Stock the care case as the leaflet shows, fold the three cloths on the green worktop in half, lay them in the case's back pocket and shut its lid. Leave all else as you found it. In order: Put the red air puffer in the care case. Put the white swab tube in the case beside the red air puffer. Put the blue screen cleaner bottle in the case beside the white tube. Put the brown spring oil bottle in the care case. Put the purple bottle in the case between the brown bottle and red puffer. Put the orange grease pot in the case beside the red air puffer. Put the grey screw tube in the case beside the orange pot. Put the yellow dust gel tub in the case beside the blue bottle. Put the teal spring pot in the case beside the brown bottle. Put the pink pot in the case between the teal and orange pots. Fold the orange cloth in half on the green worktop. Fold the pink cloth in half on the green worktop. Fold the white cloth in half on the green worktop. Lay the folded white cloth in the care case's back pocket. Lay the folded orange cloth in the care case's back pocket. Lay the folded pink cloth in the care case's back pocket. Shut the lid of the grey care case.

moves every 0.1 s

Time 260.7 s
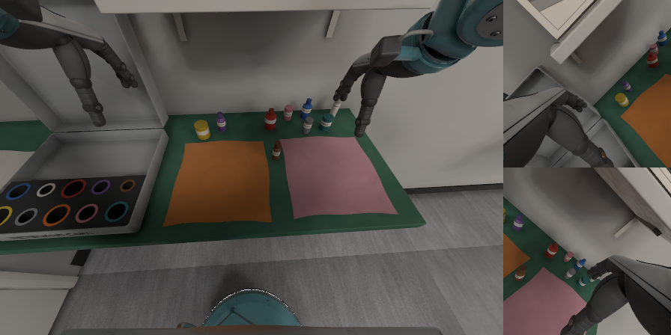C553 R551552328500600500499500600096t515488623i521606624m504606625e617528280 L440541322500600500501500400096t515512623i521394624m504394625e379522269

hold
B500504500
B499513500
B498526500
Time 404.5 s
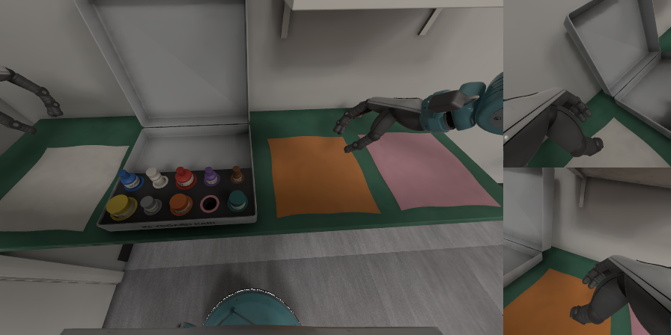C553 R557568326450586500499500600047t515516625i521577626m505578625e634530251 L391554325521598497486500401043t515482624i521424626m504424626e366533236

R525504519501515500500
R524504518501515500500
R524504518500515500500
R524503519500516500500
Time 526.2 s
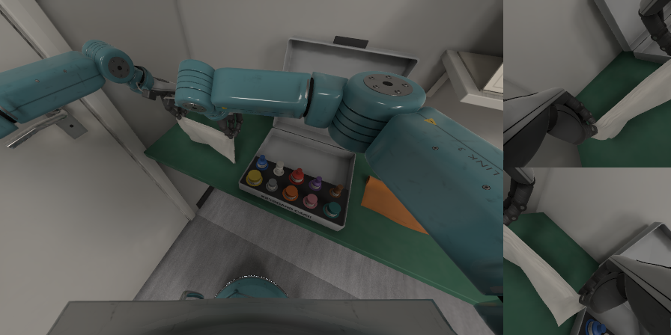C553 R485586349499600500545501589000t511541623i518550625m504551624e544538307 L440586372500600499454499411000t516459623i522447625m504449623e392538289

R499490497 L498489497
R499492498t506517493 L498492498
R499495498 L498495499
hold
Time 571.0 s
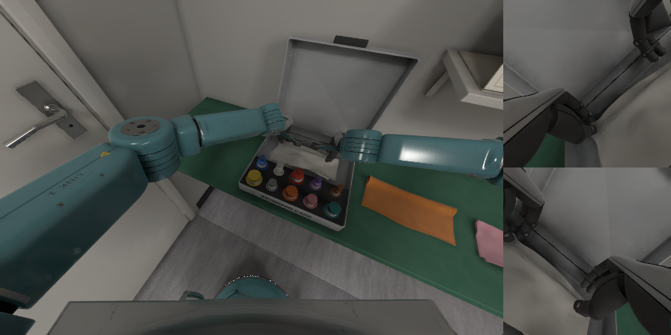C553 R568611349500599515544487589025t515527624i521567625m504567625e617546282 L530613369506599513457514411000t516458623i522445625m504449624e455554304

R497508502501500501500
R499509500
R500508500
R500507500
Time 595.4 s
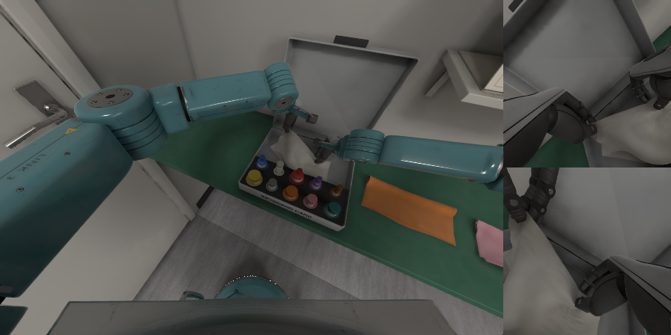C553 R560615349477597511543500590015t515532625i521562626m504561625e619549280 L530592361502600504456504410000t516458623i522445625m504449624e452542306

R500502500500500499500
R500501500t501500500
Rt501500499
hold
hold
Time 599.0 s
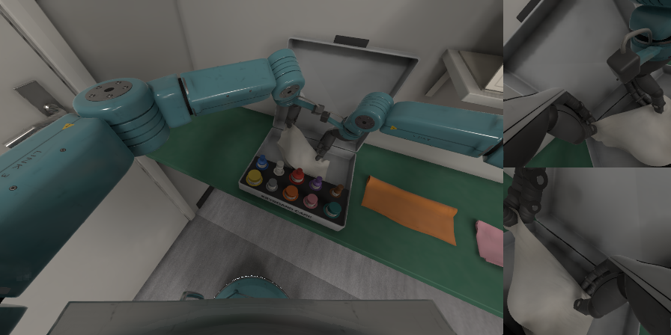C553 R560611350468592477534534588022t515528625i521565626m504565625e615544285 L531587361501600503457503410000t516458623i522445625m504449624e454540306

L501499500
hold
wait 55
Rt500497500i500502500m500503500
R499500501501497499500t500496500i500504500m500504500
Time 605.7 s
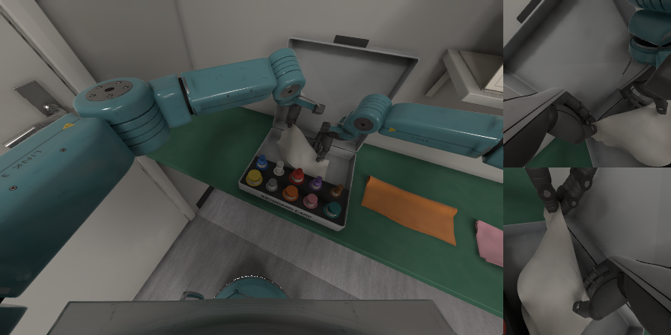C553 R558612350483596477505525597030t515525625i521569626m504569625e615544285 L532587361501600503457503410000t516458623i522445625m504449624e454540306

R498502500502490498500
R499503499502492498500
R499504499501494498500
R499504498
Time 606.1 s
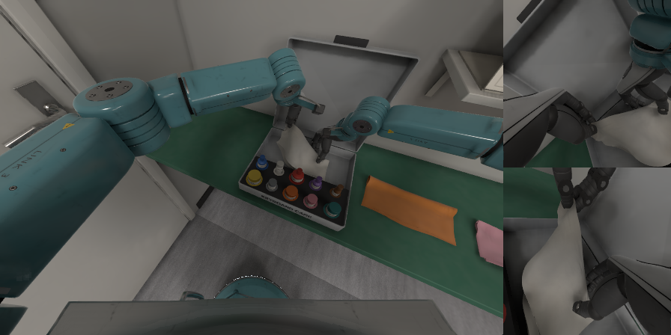C553 R558613350489597477495522597030t515525625i521569626m504569625e615544285 L532587361501600503457503410000t516458623i522445625m504449624e454540306

R498503496
R498502494
R499501494
R499500494
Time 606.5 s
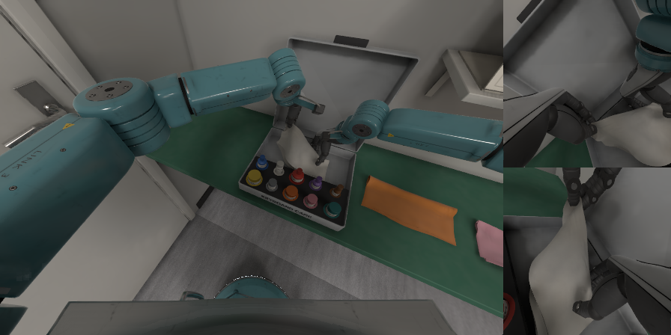C553 R558614347488597477495522597030t515525625i521569626m504569625e615545285 L532587361501600503457503410000t516458623i522445625m504449624e454540306

R498500495
R498500495
R498500494
R499500495
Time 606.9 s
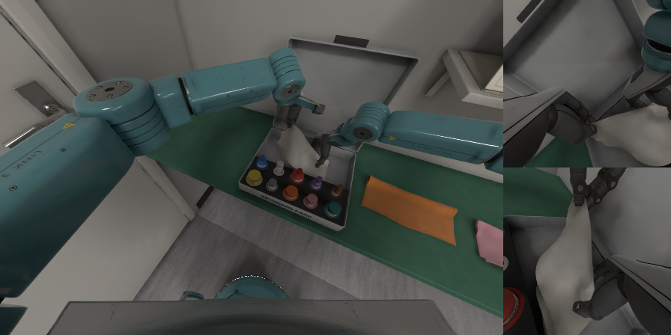C553 R557614345488597477496522597030t515525625i521569626m504569625e616545284 L532587361501600503457503410000t516458623i522445625m504449624e454540306

R499501496
R499501497
hold
hold
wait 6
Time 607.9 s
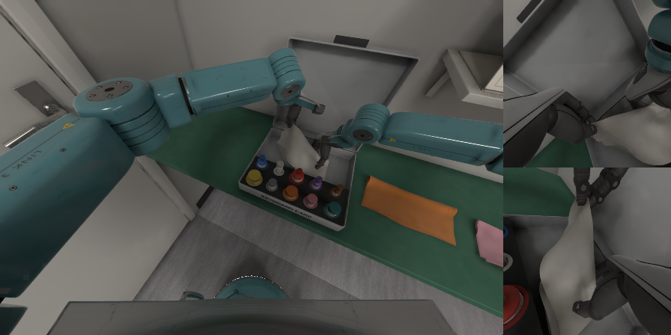C553 R556614344488597477496523597030t515525625i521569626m504569625e617545283 L532587361501600503457503410000t516458623i522445625m504449624e454540306

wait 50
R500500501t500503500i500498500m500499500
Rt500507500i500494500m500495500
R500499503
R500499504t500506500i500494500m500495500
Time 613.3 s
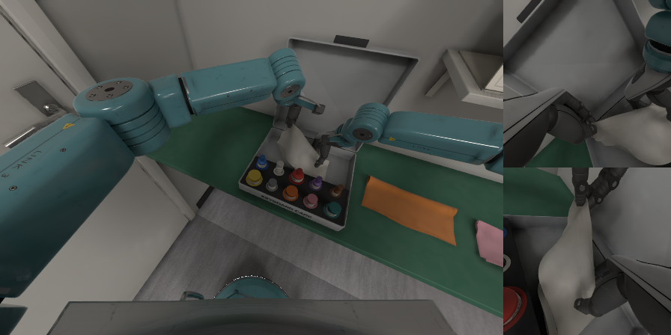C553 R557614345488597477496523597019t515531625i521564626m504565625e616545284 L532587361501600503457503410000t516458623i522445625m504449624e454540306

R500499505501499500500t500506500i500494500m500495500
R500500505t500505500i500494500m500495500
R500500504t500506500i500494500m500495500
R500500503t500506500i500494500m500494500
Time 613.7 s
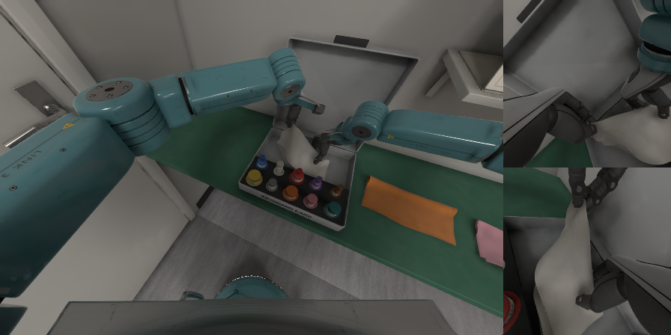C553 R557614347489597478495522597006t515537625i521557626m504559626e616545284 L532587361501600503457503410000t516458623i522445625m504449624e454540306

R500499502t500506500i500494500m500494500
Rt500507500i500493500m500494500
R500500501t500507499i500493498m500494499
Rt500508499i500492498m500494500
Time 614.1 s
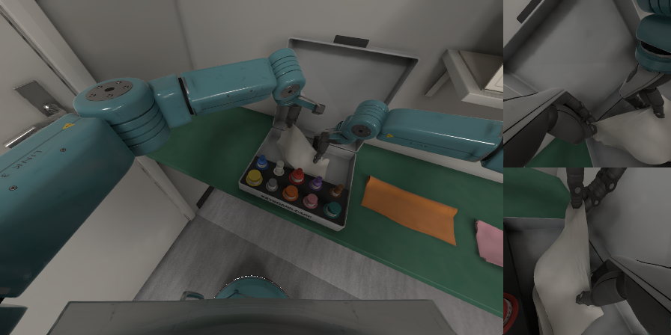C553 R557614347489597478495522597000t515538626i522552626m504553626e615545285 L532587361501600503457503410000t516458623i522445625m504449624e454540306

Rt500504498i500495499m500493499
Rt500508498i499494498m500496499
Rt501517495i498490496m500494497
Rt502525492i498486494m500493496
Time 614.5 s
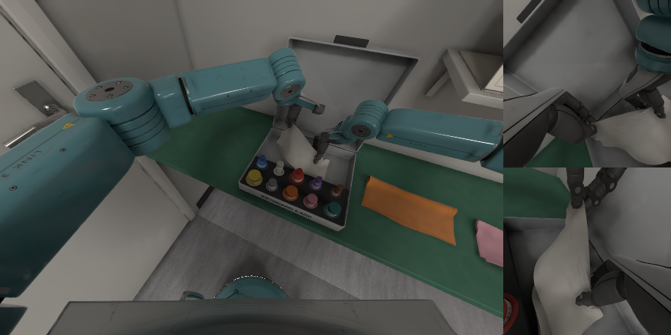C553 R557614347489597478495522597000t515537627i521550626m504551627e615545285 L532587361501600503457503410000t516458623i522445625m504449624e454540306

Rt503529490i498484493m501491495
hold
Rt503530490
hold
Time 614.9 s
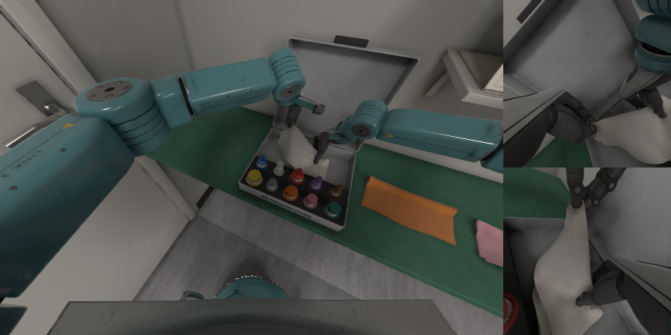C553 R557614347488597478495522597000t514536627i522547625m505550626e615545285 L532587361501600503457503410000t516458623i522445625m504449624e454540306

hold
hold
hold
R501500500
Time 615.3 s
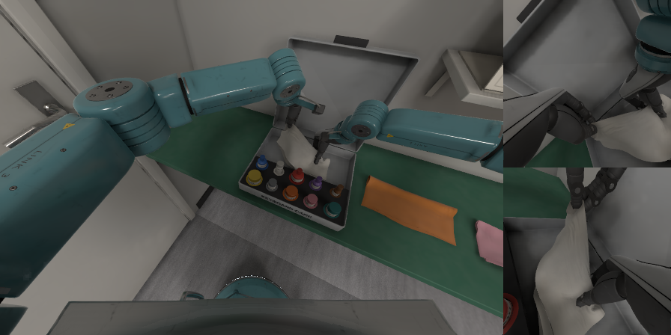C553 R557614347489597478495522597000t513536627i522547624m505550626e615545285 L532587361501600503457503410000t516458623i522445625m504449624e454540306

hold
hold
hold
hold
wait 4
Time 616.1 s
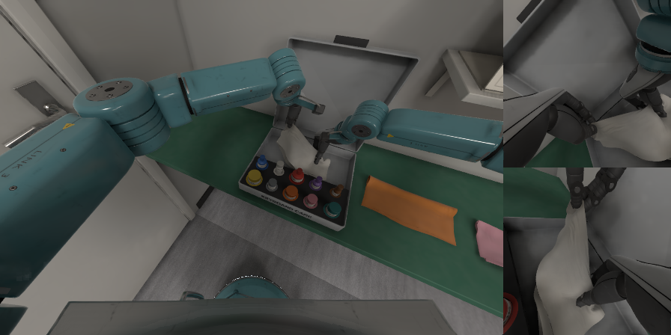C553 R557614347489597478495522597000t513536627i522547624m505550626e615545285 L532587361501600503457503410000t516458623i522445625m504449624e454540306

R500498499500501500500 L499499500
R501494498501503500500
R502490497502504500500 L497498499
R502488497503505500500 L496497499499500499500
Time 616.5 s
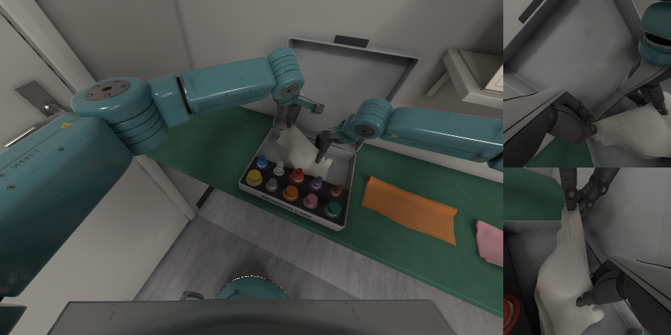C553 R557611346488597480499520598000t513536627i522547624m505550626e616544284 L531586361501600503457503410000t516458623i522445625m504449624e453540306

R502487497503506500500e504492496 L495496499
R502487496502506500500 L495495498
R502487496502505500500 L496495498499500499500
R503487496502505499500 L496496498
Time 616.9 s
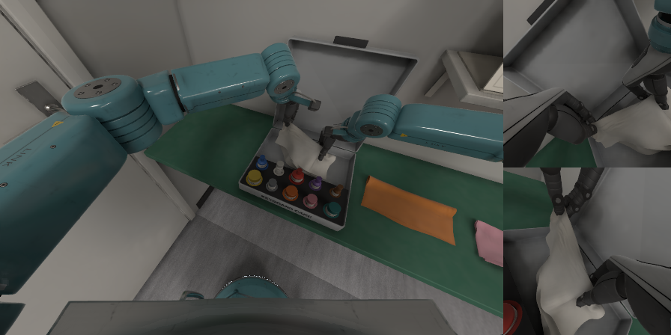C553 R558605345486598485508516598000t513536627i522547624m505550626e618541282 L529584360503600501457502410000t516458623i522445625m504449624e450539307

R503487496502506499500 L495495498
R502487496503506500500 L495494498499501499500
R502487496503506500500 L496494498
R502488496502506500500 L496495498
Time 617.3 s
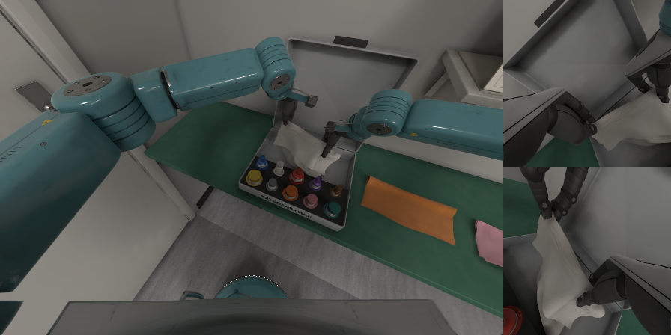C553 R559600344486598490517512598000t513536627i522547624m505550626e620540280 L527582359504600500456502410000t516458623i522445625m504449624e448538307

R502488496502505499500 L496494497
R502487495502505499500 L496494497499500500500e496493501
R501487495502505499500 L497494498
R501488495502505499500 L497494498
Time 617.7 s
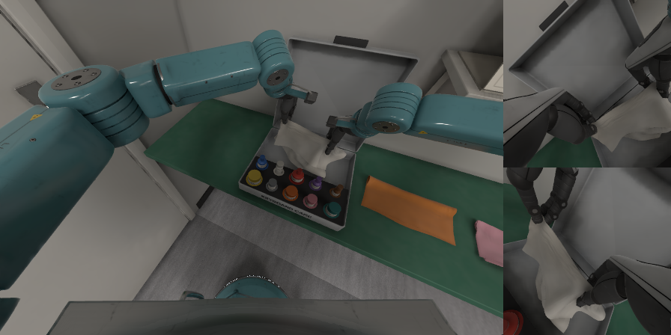C553 R559594342487599495524508597000t513536627i522547624m505550626e621538279 L526580358504600500456501410000t516458623i522445625m504449624e446536307

R501488495501505499500 L497494498
R501487495501505499500 L496494498499499500500
R501487495502505499500 L496494498
R500488495502505499500 L497494498499500500500
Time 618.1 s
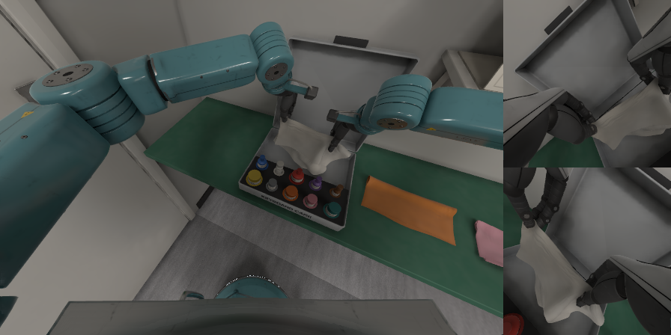C553 R559588340488599498531505595000t513536627i522547624m505550626e621536279 L525577356504600499457501410000t516458623i522445625m504449624e445535307

R501488495502504499500 L497494498
R501487495502504499500 L496494498
R501487495502505499500 L496494498500500500500
R500488495501505499500 L496495499
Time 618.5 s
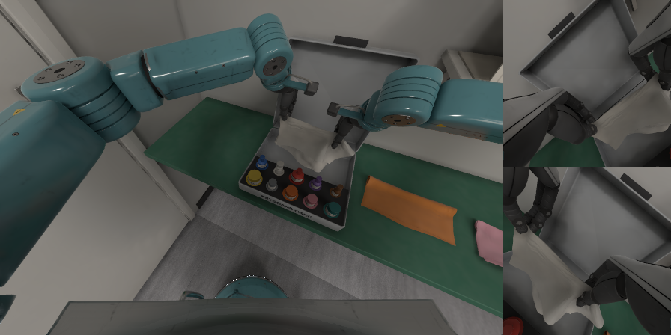C553 R560583338489599502538502592000t513536627i522547624m505550626e621534279 L524574355505600498456500410000t516458623i522445625m504449624e443534307

R501488495501504499500 L496496500
R501489495501504500500 L497497500
R501492496501503500500 L497498500
R501495497501502500500 L497499501
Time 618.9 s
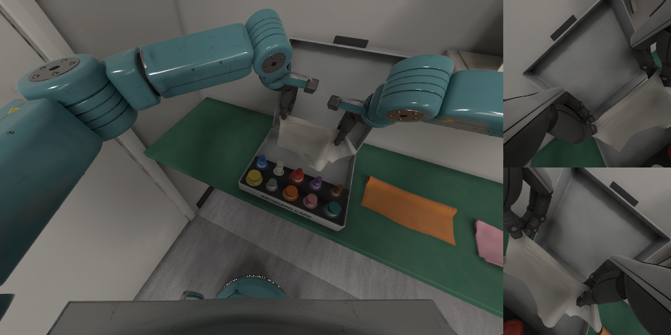C553 R559579337490599505543500590000t513536627i522547625m505549626e620532280 L524573354505600498456500410000t517458623i522445625m504450624e442533307

L498500501499499500500
L498500501
L498501502500500500500
R501500500
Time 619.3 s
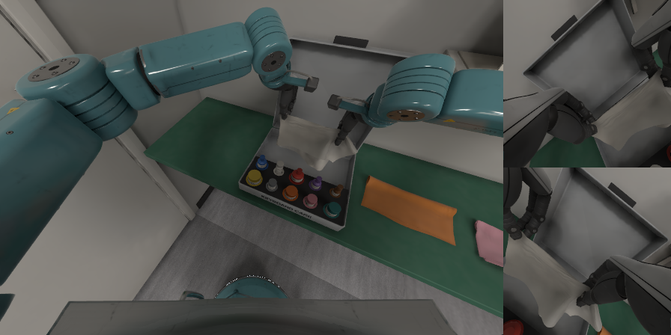C553 R559578336490599505543500590000t513536627i522547625m505549626e620532280 L524573354505600497456500410000t517458623i522445625m504450624e442533307

hold
hold
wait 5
Rt504528491i497489495
Rt504524493i497491496m500494497
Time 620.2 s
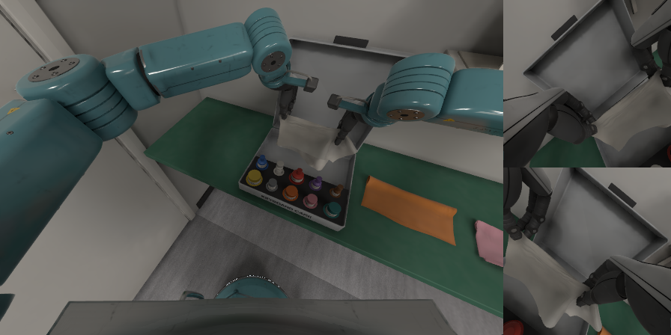C553 R559578337490599505543500590000t513537627i523547625m505550626e620532280 L524573354505600497456500410000t517458623i522445625m504450624e442533307

Rt503521494i497493497m500495498
Rt503519495i497494497m500496498 L498500501
R501500499500500500500t504517496i499492497
R502500499t504515496i499493497m500496498
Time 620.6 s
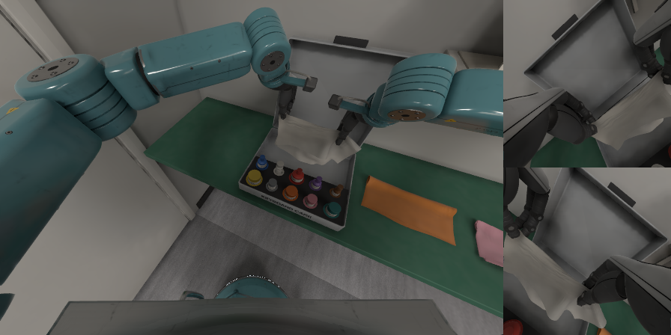C553 R560578336490599505543500590000t512538626i521551626m504550626e620532280 L523573355505600498456500410000t516458623i522445625m504450624e442533307

R503501498
R504501498t503514496
R505501498i500493498
R505501498t503513497
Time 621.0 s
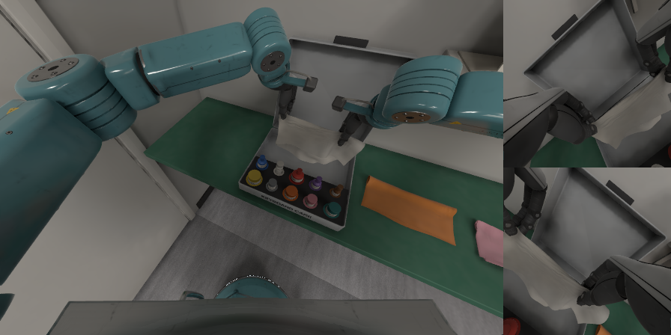C553 R561578336490599505543500590000t513538626i522551626m504550626e621532278 L524573354505600498456500410000t517458623i522445625m504450624e442533307

R505501497
R505500497
R505500498m500497499
R505501498
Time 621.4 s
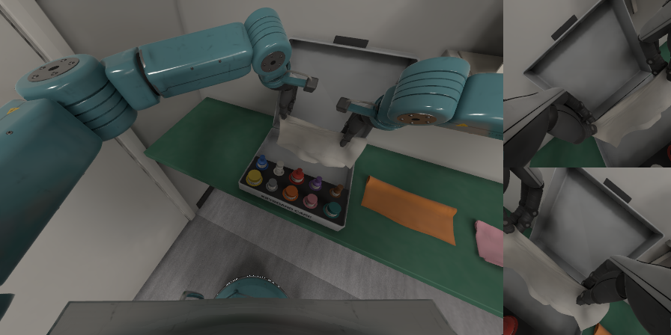C553 R563578335490599505543500590000t514538627i523552626m504550626e623532277 L524573354505600497456500410000t517458623i522445625m504450624e442533307

R505501497
R499500500i498492497 L500500500500500500500
hold
R499500501
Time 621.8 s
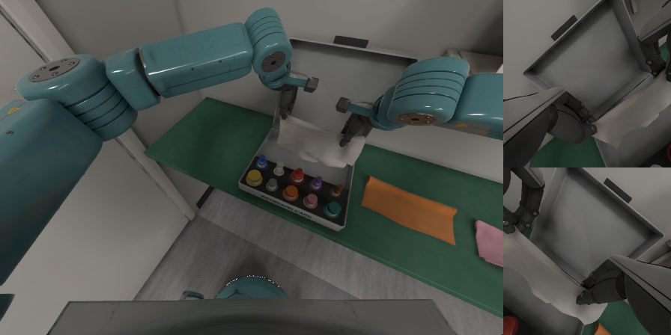C553 R563579335490599505543500590000t514538627i522552626m504551627e623533277 L524573354505600497456500410000t517458623i522445625m504450624e443533307

hold
Rt501512497
hold
hold
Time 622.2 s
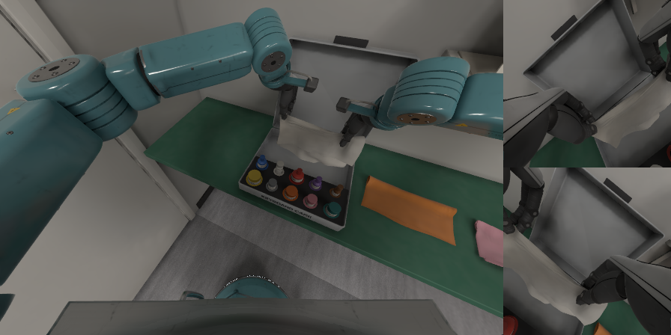C553 R563579335490599505543500590000t514538627i522552626m504551627e623533277 L524573354505600497456500410000t517458623i522445625m504450624e442533307

hold
hold
hold
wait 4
R499501499t501514496m500496498 L499500500
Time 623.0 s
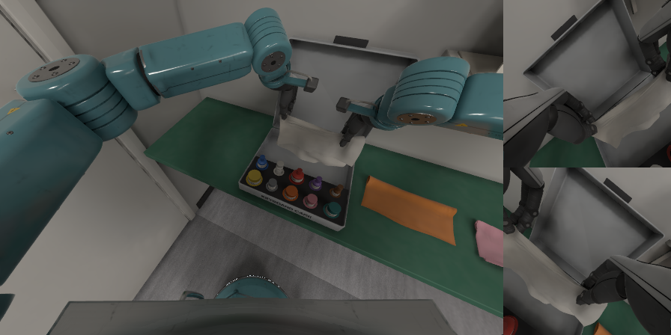C553 R563579335490599505543500590000t514538627i522552626m504551627e623533277 L524573354505600497456500410000t517458623i522445625m504450624e442533307

R499502498t502519494i498488496m501494497 L498501498t501484494i498512495
R498503496500500499500t503525492i497484494m501492496 L498502497501500500500t501485494m501503499
R498503494501500498500t503527491i497483493m501492496 L497503495502500500500
R497504493 L496504494502500500500
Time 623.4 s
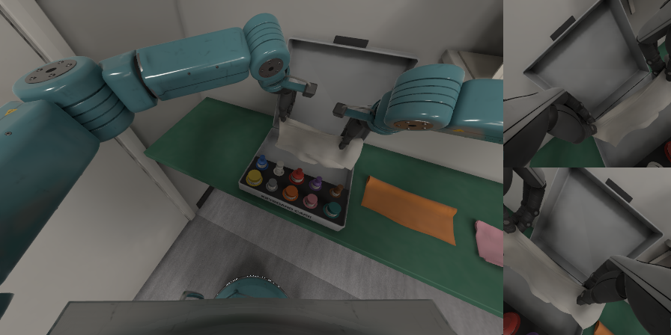C553 R562580333492599506543498590000t513538626i519552626m504551627e622533277 L523574352505600499456502410000t516458623i521445625m505449624e441534307

R496505492501500498500 L494504493502499499500t501486494i499512495
R495506491501500498500 L494504492502499499500
R495506491502500498500 L494504492502500500500i499511496
R496507490502501498500 L494505492502500500500
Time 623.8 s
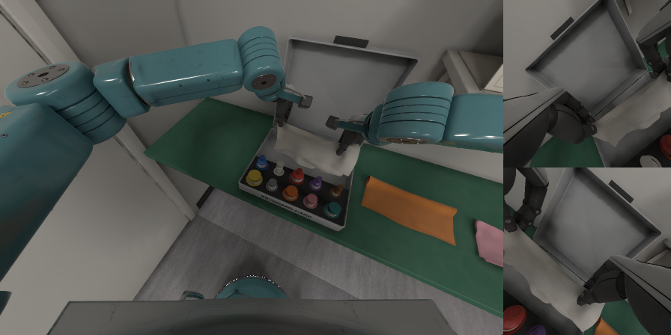C553 R560582330494599509543495590000t513538626i518552626m504551627e621534279 L522576349506600502456505410000t516458623i521445625m505449624e437535307

R496507490501501498500 L494506492503499500500
R496507491501500498500 L494506492
R496508492 L495507493502500500500
R497509493500500499500 L495508495
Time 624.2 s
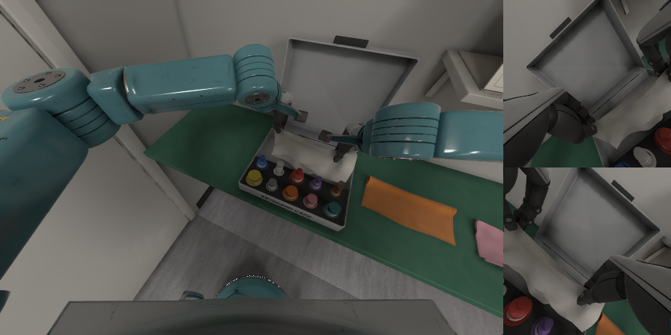C553 R558585326496599510544493590000t513538626i518552626m504551627e620535280 L520579345507600506457508410000t516458623i520445625m505450624e434537307

R498510494500500499500 L496509496
R498511495500500499500 L497510496
R499511496 L497510497
R499510497 L497509499
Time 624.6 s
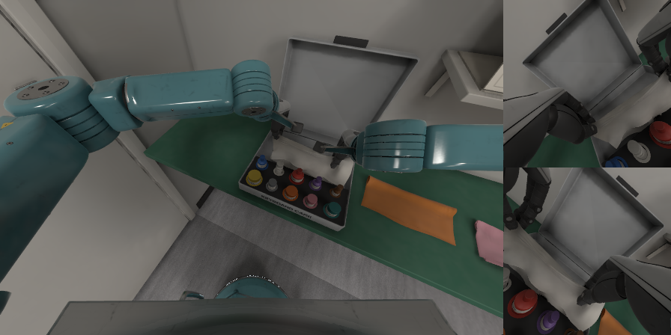C553 R557589324497599510544492590000t513538626i518552626m505551627e619538282 L519583344507600506457508410000t516458623i520445625m505450624e432539307

R499509498 L498508499
R500508498 L498507499
R500507498 L498505500e498499500
R500505499 L498503501501499500500
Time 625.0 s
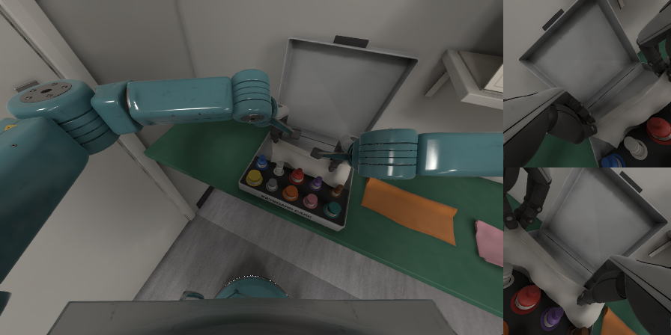C553 R557592324497599510544492590000t513538626i518552626m505551627e619539282 L519585343507600506457508410000t516458623i520445625m505450624e432541307

R500503499 L498502501
hold
hold
hold
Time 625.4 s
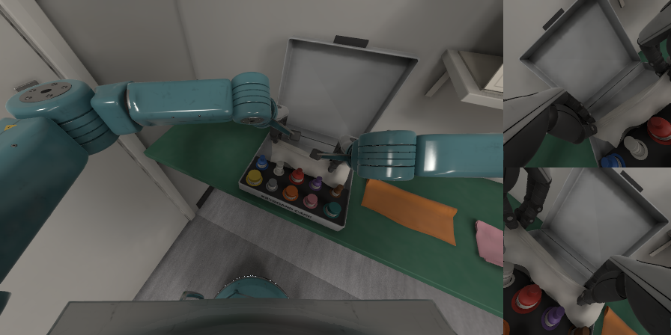C553 R556592324497599510544492590000t513538626i518552626m505551627e618540282 L518586343507600506457509410000t516458623i520445625m505450624e431541307

hold
hold
hold
hold
R502501501 L500500502
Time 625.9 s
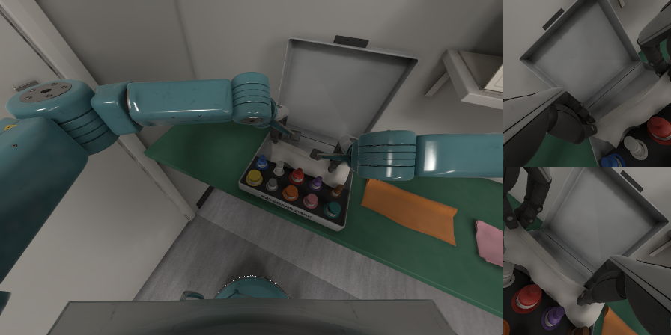C553 R556593324497599510544492590000t513538626i518552626m505551627e618540282 L518586343507600506457509410000t516458623i520445625m505450624e431541307

R502501502 L500501504
R503502503 L501502506
R504503505 L502502508
R505504508 L503504510
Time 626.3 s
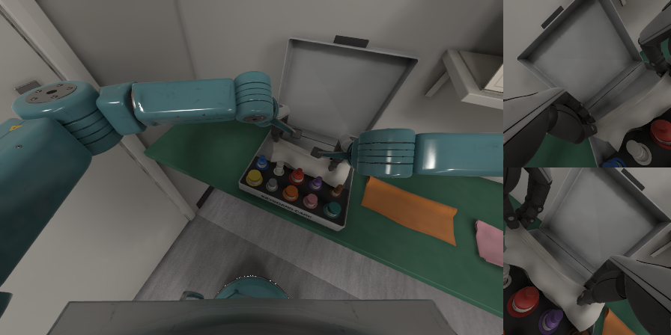C553 R558593326497599510544492590000t513538626i518552626m505551627e619540281 L520587345507600506457509410000t516458623i520445625m505449624e433541307

R506504509501500499500 L504505512
R506505510 L504507512
R506507510 L504508512
R505508509 L504510511
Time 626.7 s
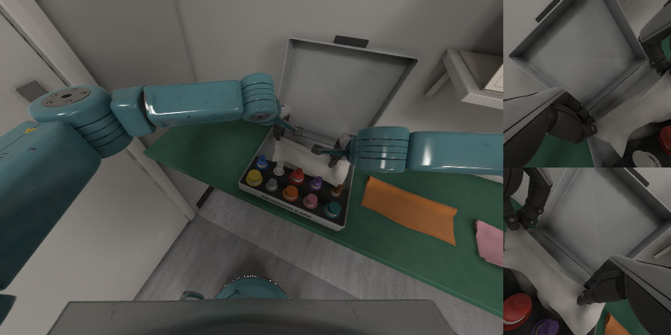C553 R560596330498599511544491590000t513538626i518552626m505551627e619540281 L522590350507600506457509410000t516458623i520445625m505449624e436543307

R505509508 L503511510501500500500
R505511507 L503511510
R505511507501500500500 L503511510
R505511507 L503511510501500500500
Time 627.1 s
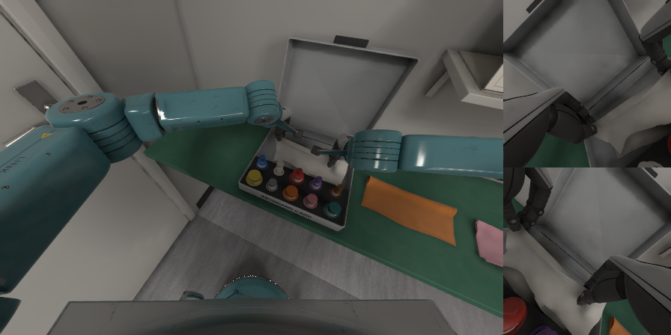C553 R561600333498599512543490590000t513538626i518552626m505551627e620542280 L524595354507600507457509410000t516458623i520445625m505449624e439545307

R505511507501500499500 L503512510
R504511507501500499500 L503512510501500500500
R504511507 L503511510502500499500
R504509506 L502510509
